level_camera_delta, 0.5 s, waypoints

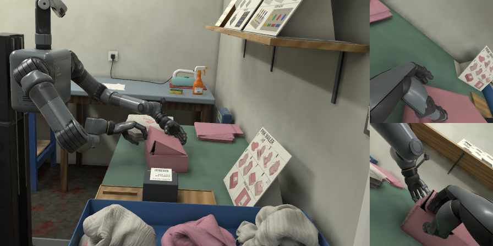R -164 544 1708, 67 73 17, 70 -69 18, 29, tips 16 23 123, 26 69 125, 6 68 124, -15 70 121. L -6 534 1752, 8 30 -95, -89 -42 -21, 80, tips 22 1 124, 28 -95 125, 6 -96 124, -17 -95 121. Base. Camera 626, 2 26 97, 100 -8 0

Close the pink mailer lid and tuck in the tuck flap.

R498502501503500487503t500500500i500500500m500506502r500500500 L493510495502504489502t487503499i500500501m500499501r500500500 B500500500
